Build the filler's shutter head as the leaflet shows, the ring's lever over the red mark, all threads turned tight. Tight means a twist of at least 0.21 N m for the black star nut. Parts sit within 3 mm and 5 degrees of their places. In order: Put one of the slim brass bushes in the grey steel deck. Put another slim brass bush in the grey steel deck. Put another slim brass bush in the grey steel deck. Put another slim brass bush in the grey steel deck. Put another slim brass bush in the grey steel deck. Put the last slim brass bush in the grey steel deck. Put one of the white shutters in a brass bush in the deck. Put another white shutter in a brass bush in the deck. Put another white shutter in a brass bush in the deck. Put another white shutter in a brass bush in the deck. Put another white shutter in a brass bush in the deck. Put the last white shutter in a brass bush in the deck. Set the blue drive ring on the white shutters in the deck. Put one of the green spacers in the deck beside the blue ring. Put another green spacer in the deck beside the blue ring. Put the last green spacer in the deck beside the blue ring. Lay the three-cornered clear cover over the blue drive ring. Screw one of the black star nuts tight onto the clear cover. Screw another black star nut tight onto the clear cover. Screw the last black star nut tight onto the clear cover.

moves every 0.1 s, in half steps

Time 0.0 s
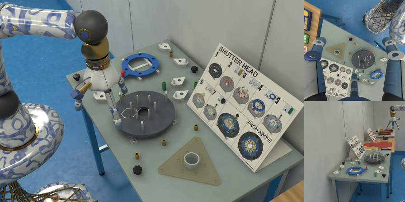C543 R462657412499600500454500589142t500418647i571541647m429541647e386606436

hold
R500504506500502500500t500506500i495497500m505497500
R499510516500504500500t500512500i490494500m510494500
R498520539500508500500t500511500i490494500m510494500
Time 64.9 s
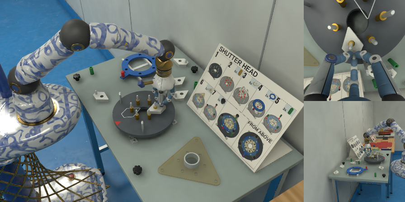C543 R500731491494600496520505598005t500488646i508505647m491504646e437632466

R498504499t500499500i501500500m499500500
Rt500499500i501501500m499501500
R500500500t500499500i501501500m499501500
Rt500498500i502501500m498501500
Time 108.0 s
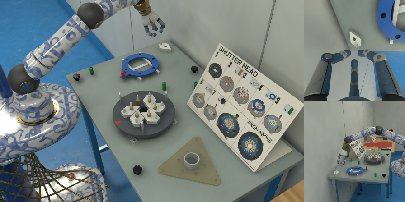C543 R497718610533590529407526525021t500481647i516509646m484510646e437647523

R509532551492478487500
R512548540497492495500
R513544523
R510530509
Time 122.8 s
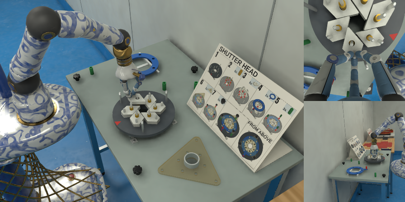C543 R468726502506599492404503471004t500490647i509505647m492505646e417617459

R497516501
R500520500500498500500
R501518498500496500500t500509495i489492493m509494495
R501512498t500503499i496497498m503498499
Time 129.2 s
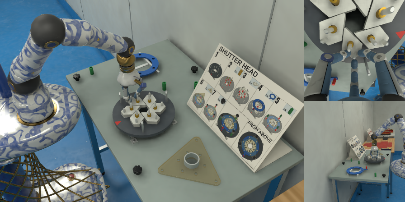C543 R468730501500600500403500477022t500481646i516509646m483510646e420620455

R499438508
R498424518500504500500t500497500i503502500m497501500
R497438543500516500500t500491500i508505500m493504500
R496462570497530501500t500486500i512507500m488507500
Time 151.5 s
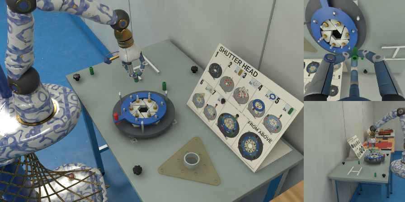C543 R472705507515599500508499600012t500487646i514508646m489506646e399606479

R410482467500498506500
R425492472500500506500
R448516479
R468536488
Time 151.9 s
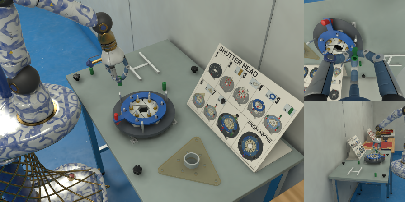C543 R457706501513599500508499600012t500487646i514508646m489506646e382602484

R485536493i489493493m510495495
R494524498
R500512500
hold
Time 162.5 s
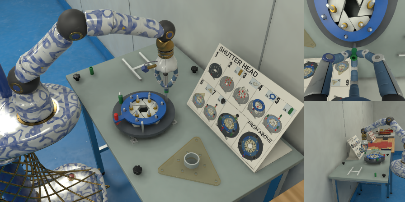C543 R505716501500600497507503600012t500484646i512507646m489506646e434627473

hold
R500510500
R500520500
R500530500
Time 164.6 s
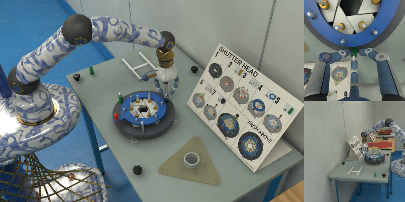C543 R505726502501600497507503600028t500478646i520511646m481511646e437630473

R473424519t500498500i501501500m498501500
R445440539
R418470559
R403492572
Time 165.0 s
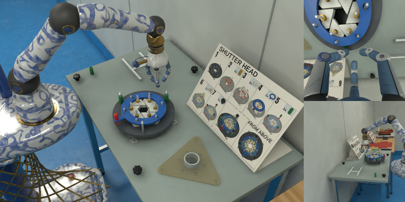C543 R497715507501600497507502600031t500476646i520512646m480512646e427621476

R396500574501500503500
R396504575
R396504575
R394504575501500503500
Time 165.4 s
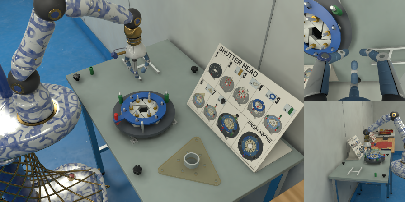C543 R472715525501600498508502600032t500476646i521512646m479512646e416613482

R394504575
R396504575
R395504577e471486524
R396504575503500503500
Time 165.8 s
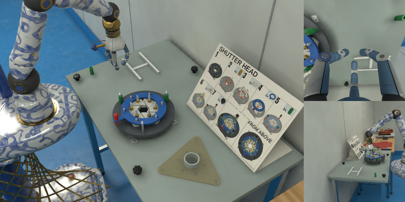C543 R450716541501600498508502600032t500476646i521512646m479512646e408609488

R396504574
R396506575
R396506575502500501500
R402510569
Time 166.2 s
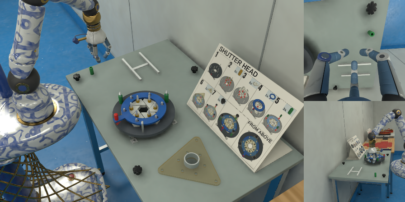C543 R428717557501600499508501600032t500476646i521512646m479512646e403608495

R416516559
R442534544503500503500
R464550526
R484546512
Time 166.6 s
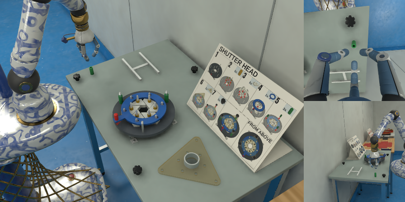C543 R414724567500600500508500600032t500476646i521512646m479512646e406611504

R495530503
hold
R503504499
hold
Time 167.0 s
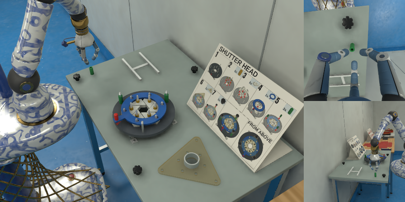C543 R414728567500600500508500600032t500476646i521512646m479512646e407612506

hold
hold
R503512497
R504524493
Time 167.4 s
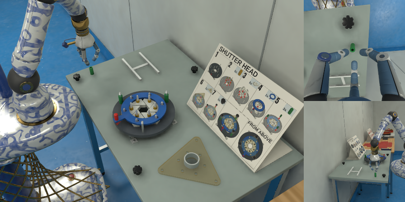C543 R414730566500600500508500600032t500476646i521512646m479512646e408613506

R506534494
R506536494
R504534495
R501530498t500502500i498499500m501499500
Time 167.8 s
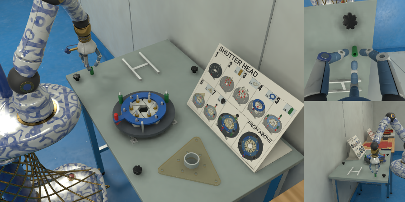C543 R415736565500600500508500600032t500476646i521512646m479512646e411615509

R500524500t500504500i496498500m503498500
R500518500t500504500
R501510498t500504500i496498500m504498500
R500504500t500504500i496498500m504498500
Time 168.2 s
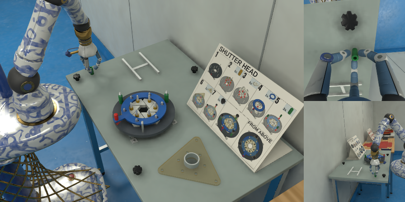C543 R415741565500600500508500600022t500481646i516510646m483510646e413617511

Rt500504500i496498500
Rt500504500i496498500m504498500
Rt500504500i496497500m504498500
Rt500504500i496497500
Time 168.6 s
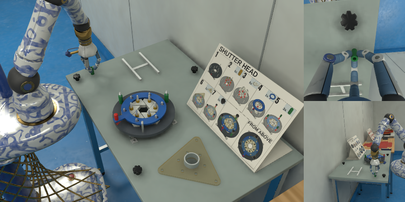C543 R415741565500600500508500600015t500485647i513508647m486508647e413617512

R500496500t500501499i497498498m502499498
R500482500t500504497i493496496m506496496
R501464496t500508496i490494494m511494494
R509434486t500508496
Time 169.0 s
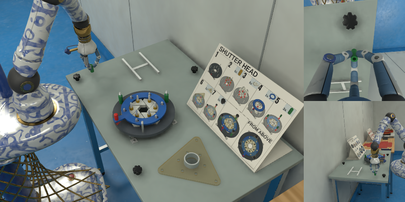C543 R415735565500600500508500600012t500486646i512506646m487508646e411615509

R521414469
R539424439m509494495
R556448411i490496494
R566466393498500499500
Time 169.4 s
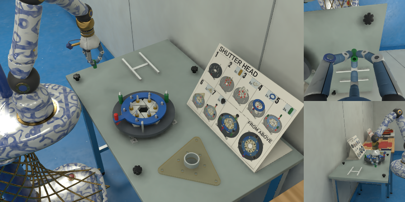C543 R425721551500600501508499600012t500486646i511506646m487507646e401607495

R567474389
R567476389
R569476390
R569476390
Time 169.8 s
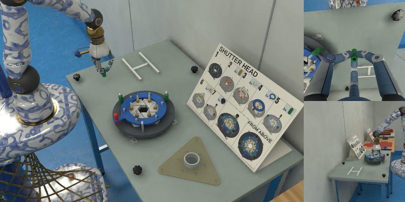C543 R439716528500600501508499600012t500486646i511507645m486507646e391603486

R570476388
R570476388
R568476388
R568476388
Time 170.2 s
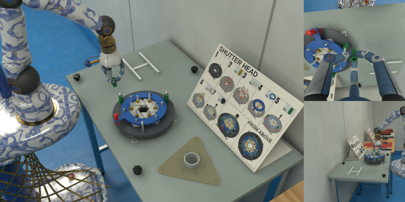C543 R451711507499600501508499600012t500486646i511507645m486507646e389603482

R570476388
R569478390496500499500e531508462
R570478388
R567476389
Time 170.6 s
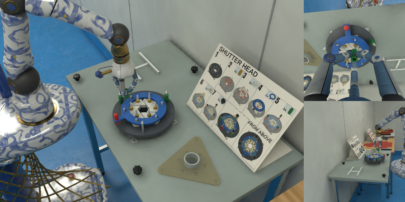C543 R465706484499600501508499600012t500486646i511507645m486507646e395605475

R566478393
R557486407
R549496421i491496496m510494495
R535518444
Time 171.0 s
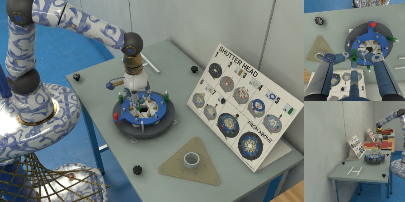C543 R479704462499600501508499600012t500486646i511507646m486507646e404608466

R522538463
R512540483
R504528495
R499514502
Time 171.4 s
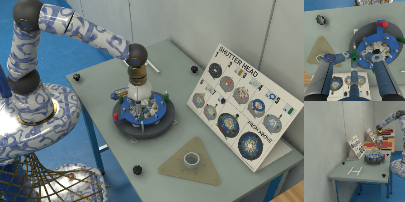C543 R481711459499600500508500600012t500486646i511507646m486507646e409611462

hold
R500500500
hold
R500500500
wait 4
R500508500503500499500
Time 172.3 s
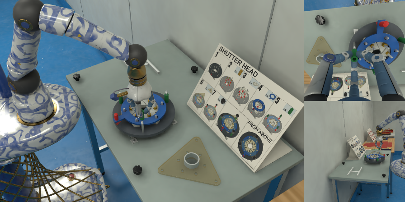C543 R481711459500600500508500600012t500486646i511507646m486507646e409611462

R500516500
R498516499502500501500
R498514499
R500512500
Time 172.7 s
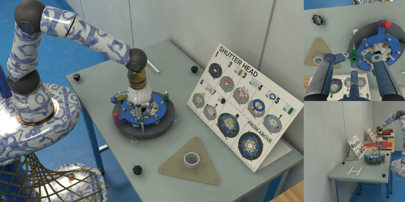C543 R480715459500600501508499600012t500486646i511507646m486507646e410612461

R500510500
R500508500
R500506500
R500504500
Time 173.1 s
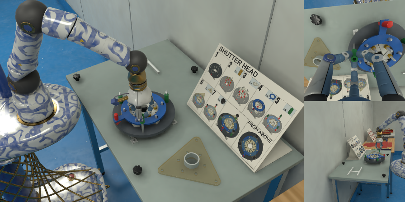C543 R481716459500600501508499600012t500486646i511507646m486507646e411613461

hold
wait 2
R500508500
R500520500i490497495m511495494
R500530500
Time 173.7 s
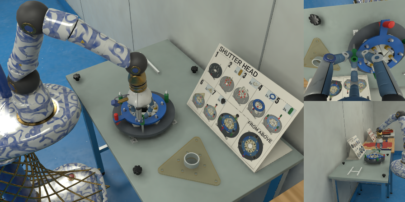C543 R481719459500600501508499600012t500486646i511507646m487508646e412613461

R500536500
R500538500
R500536500
R500530500
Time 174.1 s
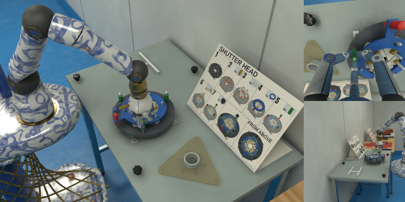C543 R481726459500600501508499600012t500487645i511507646m487508646e415616459

R500522500t500505498i493497497m508495496
R500512500t500502499i498499499m503498499
R500506500t500499500i501500500m499500500
Rt500499500i501501500m499501500
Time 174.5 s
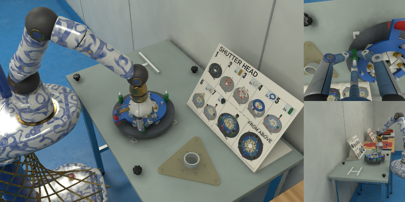C543 R481730459500600501508499600014t500486646i512508646m486508646e417617458

Rt500498500i501501500m499501500
Rt500498500i502502500m498501500
Rt500495500i505503500m496502500
Rt500495500i505503500m496502500
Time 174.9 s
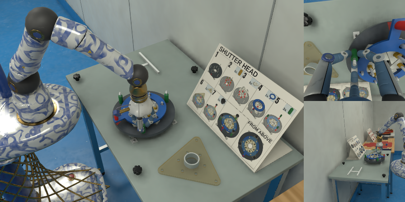C543 R481730459500600501508499600020t500482646i515509646m483509646e417617458

Rt500496500i504502500
R500498500
R500484500t500498500i502500500
R500466500
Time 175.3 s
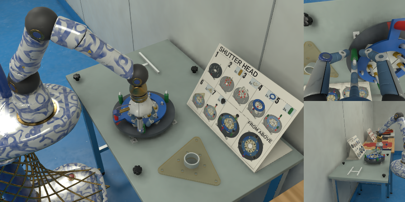C543 R481729459500600501508499600028t500478646i519511646m481511646e416617459

R508440494
R522426484t500496500i503502500m497502500
R549442465501506498500t500491500i508505500m492505500
R576470447499512497500t500486500i512507500m487507500
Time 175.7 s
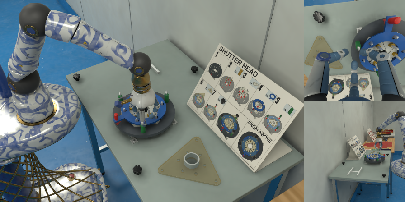C543 R486716456501600501509499600036t500473646i522513646m478513646e414615459

R595496434499514497500t500484500i515509500m485509500
R601508430499514496500t500487500i513507500m487507500
R601512430499512496500
R601514428499512496500
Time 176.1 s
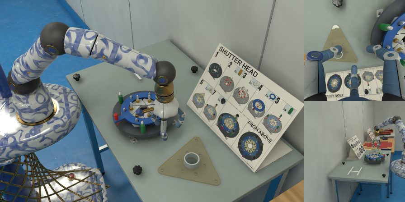C543 R506716441502600501519498598070t500457646i537521646m463521646e429628452

R595520434497514495500
R582528442498514493500
R557542462
R533554475
